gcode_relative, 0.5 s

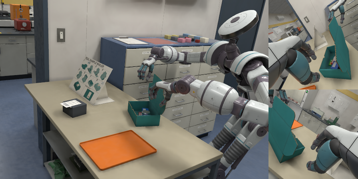R 613 -249 211, 18 28 -94, 73 60 32, 44, tips 22 26 153, 30 90 155, 6 91 154. L 622 196 217, 19 -33 -92, -55 74 -38, 46, tips 21 -24 153, 34 -90 155, 9 -91 154. Base. Camera 1008 1533 759, -17 -93 -33, -99 15 9

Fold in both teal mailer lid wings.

T1 G91 G1 X-17.7 Y74.5 Z33.6 A5.4 B-5.7 C12.4 S45.1
T2 G91 G1 X-53.3 Y-45.4 Z28.0 A-5.6 B0.0 C10.4 S44.8
T2 M100 (thumb) -0.4 -0.3 -0.1
T2 M100 (index) 0.0 -0.3 -0.2
T2 M100 (middle) 0.0 -0.1 0.8
